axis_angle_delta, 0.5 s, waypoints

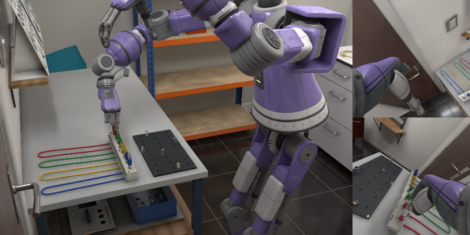R 517 -148 80, 1 1 -100, 8 100 1, 0, tips 15 36 123, 16 55 125, 7 45 63, -10 43 56. L 534 209 497, 0 0 -100, -100 0 0, 96, tips 15 12 123, 21 -106 124, 4 -106 125, -13 -107 122. Base. Camera 765 1157 773, -31 -84 -45, -94 35 -1

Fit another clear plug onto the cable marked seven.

right position: -0.1 -0.1 -1.0; rotation: -0.53 0.60 0.60 1.0; thumb: 0.3 2.5 -1.1; index: 0.5 -2.5 -1.2; ring: 0.0 0.0 0.0
left position: 0.2 0.0 0.0
base: 0.0 0.0 0.0
